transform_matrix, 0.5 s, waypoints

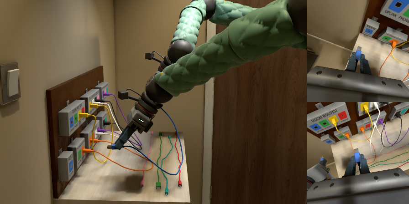R 834 108 1067, 59 -12 -80, -19 -98 1, 14. L 901 290 971, 60 9 -80, 15 -99 0, 14. Base. Camera 758 1259 1300, 4 -98 -20, -100 -4 0
right matrix: 0.788 -0.187 0.587 0.834 -0.144 -0.982 -0.119 0.108 0.599 0.009 -0.801 1.067; gripper: 0.014
left matrix: 0.790 0.149 0.595 0.901 0.117 -0.989 0.092 0.290 0.602 -0.003 -0.798 0.971; gripper: 0.014
base: 0.000 0.000 0.000

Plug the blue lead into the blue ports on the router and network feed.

right matrix: 0.797 -0.026 0.603 0.916 -0.018 -1.000 -0.019 0.125 0.604 0.004 -0.797 1.060; gripper: 0.000
left matrix: 0.800 -0.021 0.600 0.977 -0.019 -1.000 -0.010 0.275 0.600 -0.004 -0.800 0.900; gripper: 0.000
